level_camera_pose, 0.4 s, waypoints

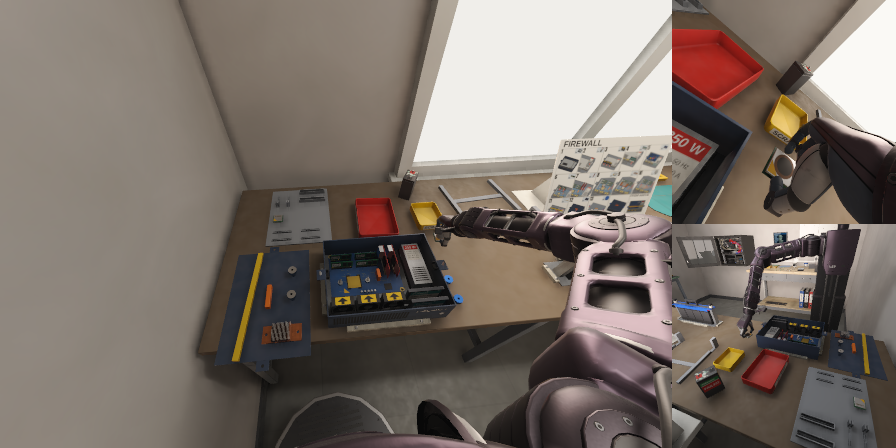R 339 596 479, 0 100 0, 8 0 100, 21, tips 14 16 91, 14 60 92, 5 38 52, -9 36 47, -18 35 43. Base. Head -12 48. Camera 662, 0 74 67, 100 0 0
R585649370500600500508500600021t500500500i500500500m500500500r500500500l500500500 B500500500 E500500

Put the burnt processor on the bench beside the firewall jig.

R585664370500600500508500600006t500505498i501493498m500500501
